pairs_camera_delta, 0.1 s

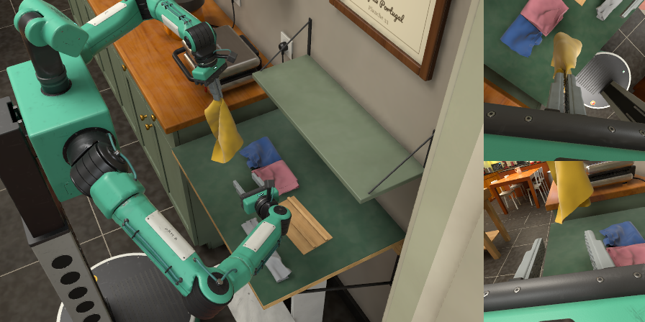R 12 64 1740, -45 -53 72, 89 -35 29, 56. L -76 -206 1726, 22 75 62, -55 62 -55, 4. Base. Camera 1504, -5 -69 -72

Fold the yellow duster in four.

R: position x=+0 y=+0 z=+0 | L: position x=+0 y=+0 z=+0 rotation rx=+0.0 ry=+0.0 rz=+0.1 grip=-4
